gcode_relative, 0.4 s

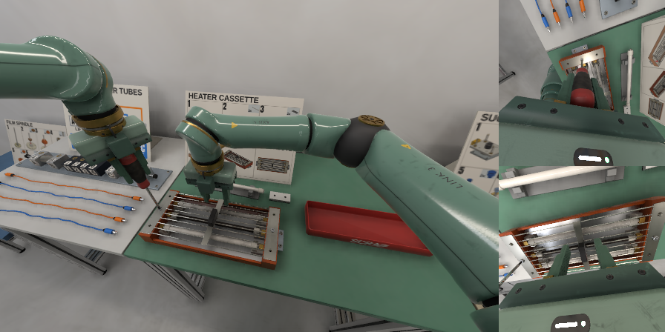R 453 41 100, 0 0 -100, -30 -95 0, 45. L 476 213 197, 0 0 -100, 64 -77 0, 29. Base. Head -8 43. Camera 171 -11 473, 73 -10 -68, -13 -99 0

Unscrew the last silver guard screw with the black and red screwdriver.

T2 G91 G1 X0.1 Y0.3 Z9.6 A-0.2 B0.0 C0.1 S0.0
